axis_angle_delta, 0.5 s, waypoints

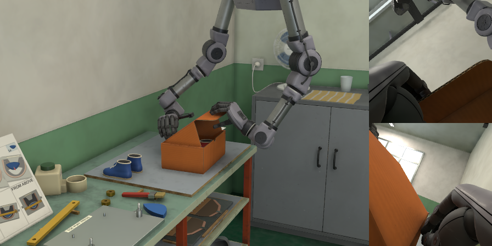R 346 -72 104, 11 73 -67, 42 58 70, 0, tips 15 42 124, 21 52 125, 5 50 125, -11 51 122, -29 52 109. L 197 40 224, 75 -65 -13, -10 8 -99, 48, tips 7 9 123, 21 -54 125, 5 -54 126, -11 -53 121, -29 -50 109. Base. Camera 719 1814 686, -21 -94 -26, -97 22 -1

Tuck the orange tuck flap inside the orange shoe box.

right position: -0.1 0.0 0.0; gripper: 0.1; thumb: 0.1 0.4 -0.1; index: 0.0 -0.4 -0.1; middle: 0.0 -0.1 -0.1; ring: 0.0 0.0 0.0; little: 0.0 0.0 0.0
left position: -2.5 1.8 1.6; rotation: 0.64 0.77 0.02 16.2; gripper: 4.9; thumb: 0.0 -0.1 0.0; index: 0.0 0.0 0.0; middle: 0.0 0.0 0.0; ring: 0.0 0.0 0.0; little: 0.2 0.0 0.0
base: 0.0 0.0 0.0
